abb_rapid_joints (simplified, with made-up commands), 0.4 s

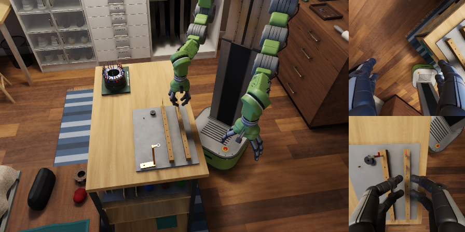R joints -18 -2 67 40 132 132 16, 518 -46 956, 0 0 -100, -70 72 0, 14, tips 18 -15 146, 18 15 146, -18 15 146, -18 -14 146. L joints 13 51 13 46 124 141 -159, 654 346 1038, 0 0 -100, 0 -100 0, 126, tips 18 74 147, 18 -74 147, -18 -74 147, -18 74 147. Torso joints 784. Base. Camera 1329 492 1908, -55 -39 -74, -58 82 0
T_ROB_R: MoveAbsJ [-17.6,-2.4,67.2,39.6,132.5,131.6,15.6], v10, fine, tool0;
T_ROB_R: g_MoveTo 13.8;
T_ROB_R: Set_thumb [18.5,-15.2,146.4];
T_ROB_R: Set_index [18.4,14.6,146.5];
T_ROB_R: Set_middle [-18.4,14.5,146.2];
T_ROB_R: Set_ring [-18.4,-14.4,146.4];
T_ROB_L: MoveAbsJ [13.3,50.8,12.8,46.0,124.4,141.5,-158.6], v10, fine, tool0;
T_ROB_L: g_MoveTo 126.1;
T_ROB_L: Set_thumb [18.4,74.0,146.6];
T_ROB_L: Set_index [18.4,-74.1,146.5];
T_ROB_L: Set_middle [-18.4,-74.1,146.5];
T_ROB_L: Set_ring [-18.4,74.1,146.5];
Set_torso [783.8];
Set_base [0.0,0.0,0.0];

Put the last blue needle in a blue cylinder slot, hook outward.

T_ROB_R: MoveAbsJ [-17.4,-2.7,65.5,40.7,133.8,129.9,16.9], v30, fine, tool0;
T_ROB_R: g_MoveTo 13.7;
T_ROB_R: Set_thumb [18.5,-14.5,146.1];
T_ROB_R: Set_index [18.4,14.3,146.7];
T_ROB_R: Set_middle [-18.4,14.8,146.3];
T_ROB_R: Set_ring [-18.4,-14.7,146.5];
T_ROB_L: MoveAbsJ [13.4,50.8,12.7,46.0,124.4,141.4,-158.6], v10, fine, tool0;
Set_base [-0.1,0.0,0.0];
